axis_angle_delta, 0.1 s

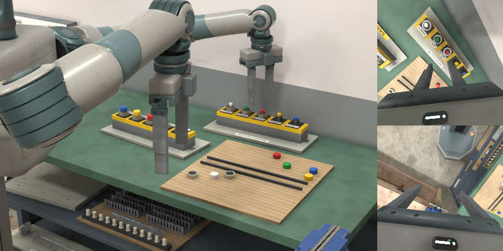R 495 -166 311, 0 0 -100, 0 100 0, 128. L 546 646 139, 0 1 -100, 76 65 1, 48. Base. Camera 807 -1221 820, -24 89 -38, 97 25 0

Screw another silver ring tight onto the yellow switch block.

right position: 0.0 0.0 0.0; rotation: 0.70 -0.71 0.02 0.1
left position: -0.3 -3.3 0.1; rotation: -0.05 0.03 1.00 13.0
base: 0.0 0.0 0.0
